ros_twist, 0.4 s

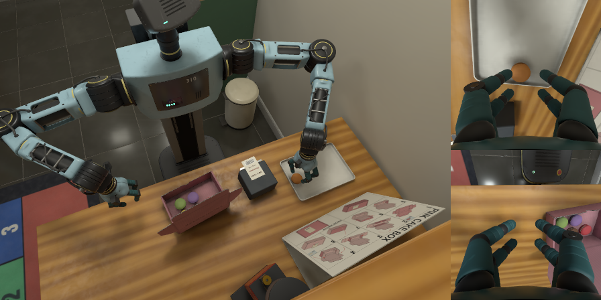R 340 -288 941, 0 14 -99, 0 99 14, 29, tips 18 -23 131, 19 23 132, -19 23 131, -19 -23 132. L 463 353 866, 17 4 -99, 96 22 17, 41, tips 19 29 131, 19 -29 131, -19 -28 131, -19 29 131. Base. Camera 701 -85 1795, -42 18 -89, 37 93 2

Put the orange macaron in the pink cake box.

right_twist: {linear: {x: 0.000, y: 0.000, z: 0.000}, angular: {x: 0.00, y: 0.00, z: 0.00}}
right_gripper: {position: 0.029}
right_thumb: {thumb_x: 0.000, thumb_y: 0.000, thumb_z: 0.000}
right_index: {index_x: 0.000, index_y: 0.000, index_z: 0.000}
right_middle: {middle_x: 0.000, middle_y: 0.000, middle_z: 0.000}
right_ring: {ring_x: 0.000, ring_y: 0.000, ring_z: 0.000}
left_twist: {linear: {x: -0.001, y: 0.001, z: -0.091}, angular: {x: 0.00, y: 0.00, z: 0.00}}
left_gripper: {position: 0.041}
left_thumb: {thumb_x: 0.000, thumb_y: 0.000, thumb_z: 0.000}
left_index: {index_x: 0.000, index_y: 0.000, index_z: 0.000}
left_middle: {middle_x: 0.000, middle_y: 0.000, middle_z: 0.000}
left_ring: {ring_x: 0.000, ring_y: 0.000, ring_z: 0.000}
cmd_vel: {linear: {x: 0.000, y: 0.000}, angular: {z: 0.000}}
